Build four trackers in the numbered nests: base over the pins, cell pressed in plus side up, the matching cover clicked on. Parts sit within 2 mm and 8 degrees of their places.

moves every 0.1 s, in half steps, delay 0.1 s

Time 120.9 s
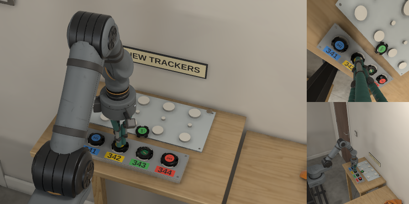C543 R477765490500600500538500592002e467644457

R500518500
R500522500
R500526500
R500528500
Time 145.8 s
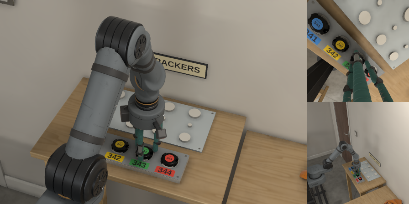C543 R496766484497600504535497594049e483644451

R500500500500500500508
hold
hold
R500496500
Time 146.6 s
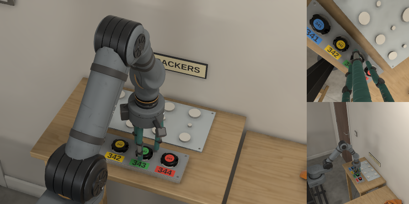C543 R496764484498600504535497594057e482643450

hold
hold
hold
hold
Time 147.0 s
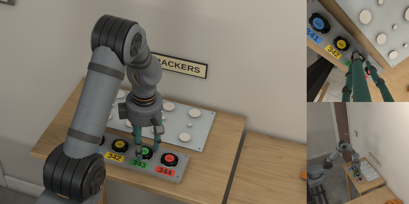C543 R495764483500600500535500594057e481643451

R500500500500500500460
R500500500500500500460
R500500500500500500460
R500500500500500500460
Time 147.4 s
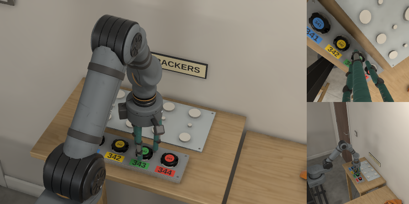C543 R495764483500600500535500594046e481643451

R500500500500500500460
R500500500500500500466
hold
hold
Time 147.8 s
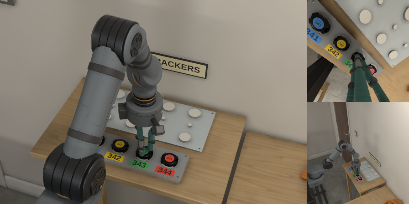C543 R495764483500600500535500594016e481643451

hold
R500504500
R500510500
R500512500
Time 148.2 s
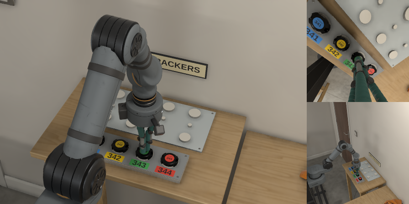C543 R495764483500600500535500594002e481643451

R501514502
R499516503
R499520503
R499524503
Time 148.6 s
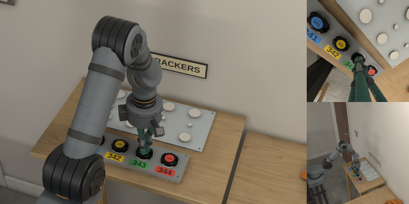C543 R495765483500600501535499594002e481644452

R499526503
R498528501
hold
hold
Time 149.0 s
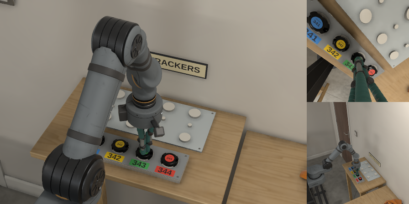C543 R495765483500600501535499594002e481644453

R499530503
hold
hold
R501498504
R499492503
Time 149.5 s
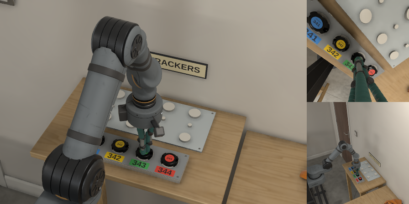C543 R495765483500600501535499594002e481644452

hold
hold
hold
R501500502
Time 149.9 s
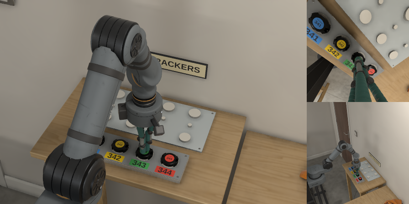C543 R495764483500600501535499594002e481643452

hold
hold
hold
R500504500
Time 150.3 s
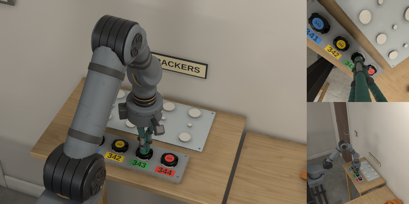C543 R495764483500600501535500594002e481643451

R500510500
R500514500
R500514500
R500520500
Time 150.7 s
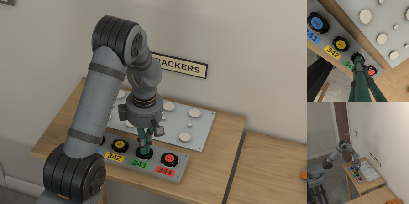C543 R495765483500600501535499594002e481644452

R500524500
R500526500
hold
R500528500
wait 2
R502500503
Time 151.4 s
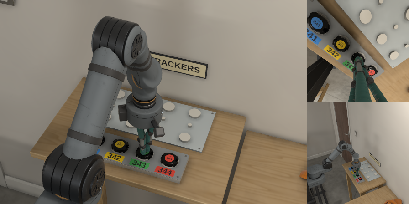C543 R495765483500600501535499594002e481644452

R501496502
R498496501
hold
R499498498
